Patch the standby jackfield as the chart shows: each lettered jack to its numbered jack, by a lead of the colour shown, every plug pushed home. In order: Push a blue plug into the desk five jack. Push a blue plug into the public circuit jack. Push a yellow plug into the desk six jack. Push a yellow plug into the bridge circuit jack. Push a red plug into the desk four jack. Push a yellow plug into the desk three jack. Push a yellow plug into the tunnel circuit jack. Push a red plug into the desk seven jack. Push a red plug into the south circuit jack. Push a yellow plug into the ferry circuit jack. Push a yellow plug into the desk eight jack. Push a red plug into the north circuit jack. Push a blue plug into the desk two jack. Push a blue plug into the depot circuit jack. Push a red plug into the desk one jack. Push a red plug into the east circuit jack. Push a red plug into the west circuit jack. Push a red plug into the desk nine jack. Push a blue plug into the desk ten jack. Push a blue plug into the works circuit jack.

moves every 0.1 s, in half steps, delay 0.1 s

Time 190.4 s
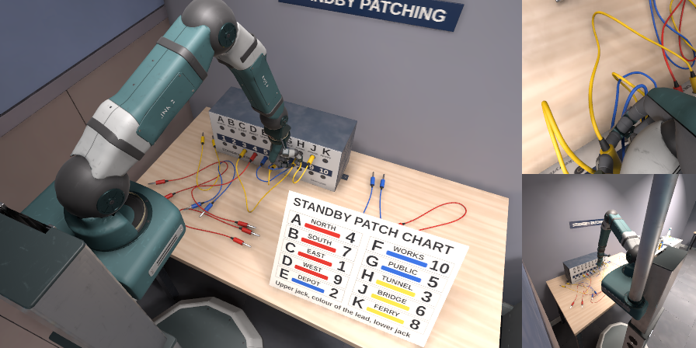C549 R512708435572569505431569523002t517533607i518556609m506545562e467574398

R508498511501500499500
R510498513504498496500
R510498513506498494500
R510500513504498496500
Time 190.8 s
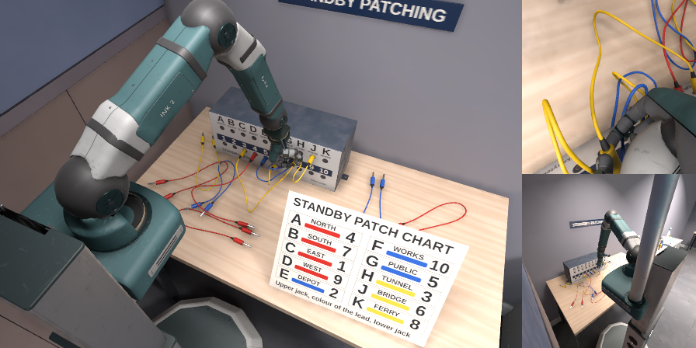C549 R512708436573568508432570523002t518534607i519556609m506545562e467574398

R513500513504498496500
R514500514506500494500
R514500514506500494500
R516498516506500494500
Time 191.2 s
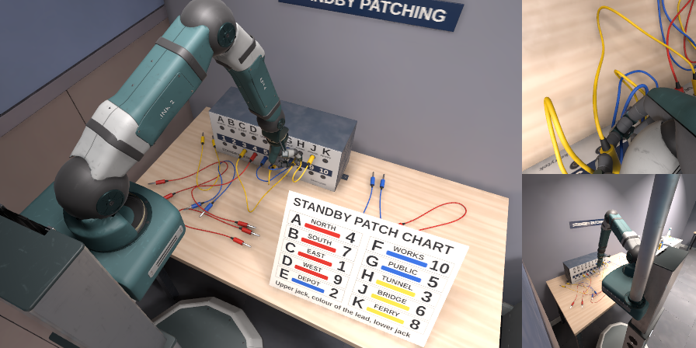C549 R512708436575565512434572522002t518533607i519556609m506544561e466573398

R516498516506500494500
R518498516506500494500
R518498516504500496500
R518498516506500494500
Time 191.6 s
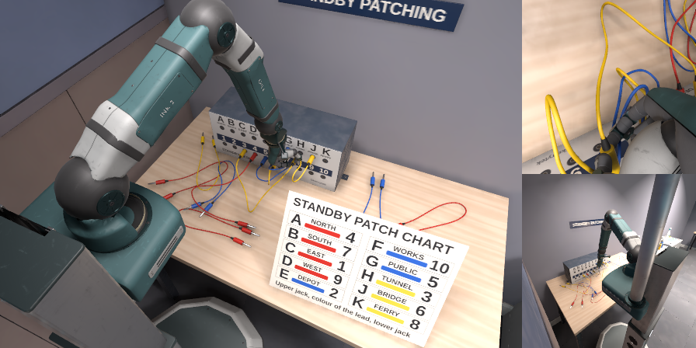C549 R512708437576563516435573521002t519533607i519556609m506544560e466573398

R520498517506500494500
R521498516506500494500
R521498516506500494500
R523498517506502494500
